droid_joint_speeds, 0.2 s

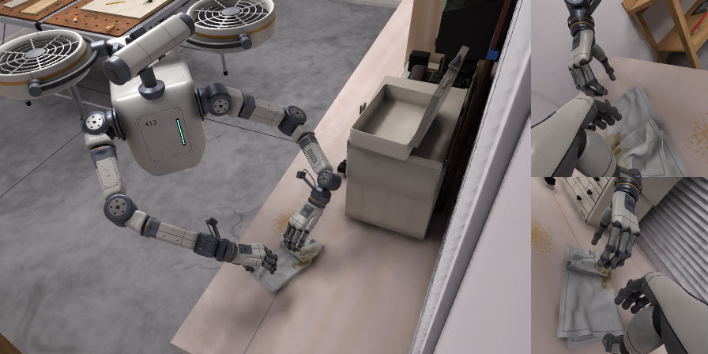R joints 62 2 -89 57 99 -34 -46, 449 172 72, 3 19 -98, 12 97 20, 45, tips 15 17 124, 21 76 125, 4 77 125, -13 78 122, -27 79 109. L joints 3 60 -12 80 109 -65 -84, 382 319 63, 7 -15 -99, -43 89 -16, 75, tips 15 -1 124, 21 -91 125, 4 -92 126, -13 -92 122, -27 -91 109. Torso joints 743. Camera 1235 44 1207, -71 16 -69, 30 95 -9

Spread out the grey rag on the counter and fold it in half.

[-0.08, -0.18, 0.16, -0.32, 0.19, -0.18, -0.43, 0.53, 0.000, 0.000, 0.000, 0.000, 0.000, 0.000, 0.000, 0.000, 0.000, 0.000, 0.000, 0.000, 0.000, 0.000, 0.000, 0.00, 0.00, 0.03, -0.05, 0.07, -0.06, -0.05, 0.22, 0.000, 0.000, 0.000, 0.000, 0.000, 0.000, 0.000, 0.000, 0.000, 0.000, 0.000, 0.000, 0.000, 0.000, 0.000, 0.000]
